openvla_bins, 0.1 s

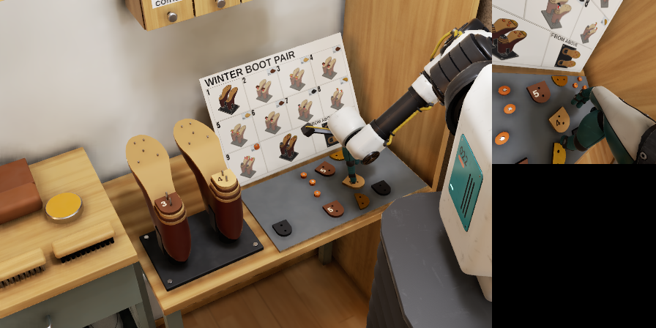R 283 12 1613, 17 82 55, 34 -57 75, 67, tips 15 6 124, 24 88 126, 6 89 125, -10 40 66, -22 39 59. Base. Camera 1912, -4 -73 -68

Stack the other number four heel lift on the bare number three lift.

128 128 128 132 99 114 164 128 130 128 128 129 128 128 130 128 128 128 127 128 128 128 128 128 128
